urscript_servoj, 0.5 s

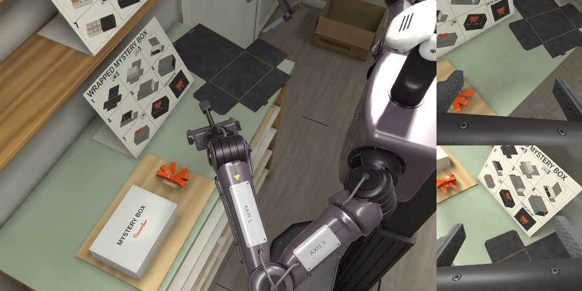R joints -9 85 45 124 -69 13 -102, 481 -292 1325, 68 43 -60, 68 -68 29, 110. L joints 65 60 -47 121 -66 3 -83, 492 89 1224, 37 -65 -66, -80 -58 12, 110. Torso joints 847. Base. Camera 226 765 2192, 19 -53 -82, -94 -34 0
servoj([-0.1585, 1.4821, 0.7936, 2.1693, -1.2001, 0.2253, -1.7749]) # right
rq_move(0) # right
servoj([1.1397, 1.0473, -0.8163, 2.1064, -1.1489, 0.0569, -1.4557]) # left
rq_move(0) # left
set_torso([0.847])
set_base([0.000, 0.000, 0.0000])

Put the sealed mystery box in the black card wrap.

servoj([-0.1524, 1.4654, 0.8046, 2.1769, -1.2194, 0.2255, -1.7787]) # right
servoj([1.1397, 1.0510, -0.8135, 2.1192, -1.1493, 0.0549, -1.4468]) # left
set_base([0.083, 0.035, -0.1488])
